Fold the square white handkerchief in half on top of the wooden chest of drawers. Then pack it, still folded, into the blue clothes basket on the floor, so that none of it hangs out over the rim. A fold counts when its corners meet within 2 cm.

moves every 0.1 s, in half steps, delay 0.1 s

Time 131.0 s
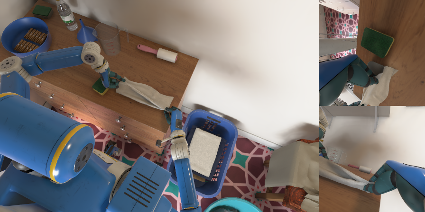C569 R516741341464565567532441574000t519535626i517549625m506545563e538728209 L461734374575563519536437569000t516460625i517448626m506455563e358695363

Rm500500499 L492518486489502500500
L493518488490502502500
L496518491488502503500
Rm500500501 L497516493488502503500
L497516493490502502500
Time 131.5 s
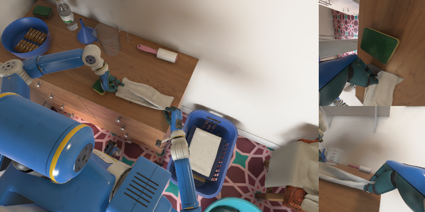C569 R516741341464565567532441574000t519536626i517550625m506545562e538728209 L459739371574566512538444574000t516460625i517448626m506455563e357698361

L497514493492500501500
L498508494494500502500
hold
hold
hold
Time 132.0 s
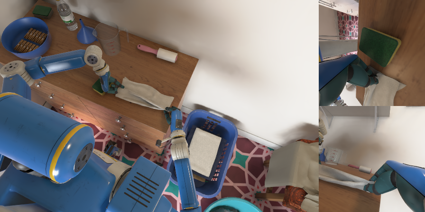C569 R516741341464565567532441574000t519536626i517550625m506545563e538728209 L459742370573568508539449577000t516460625i517448626m506455563e358700361

L500486500506500498500
L501474502510500498500
L502464504512498497500
L502460506514498498500
L503458507516498498500
L505458507516498498500
